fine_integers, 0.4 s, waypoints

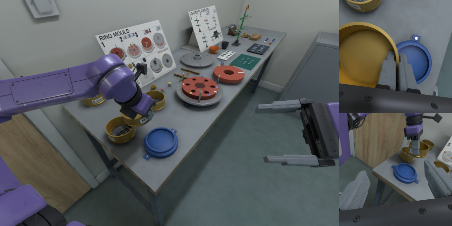R 378 -92 233, -16 95 -26, 87 26 41, 94. L 442 219 124, 45 -9 -89, -21 -98 -1, 8. Base. Head 20 43. Camera 128 29 468, 69 25 -68, 34 -94 0
37755,-9194,23253,-9449,-18064,-12503,9400,44163,21882,12361,29976,-3177,7233,793,0,0,0,3484,7524

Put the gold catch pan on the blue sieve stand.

37749,-9254,23246,-9438,-18066,-12507,9400,42219,13236,10244,30462,-3224,5663,34,-1,-1,-1,3488,7518
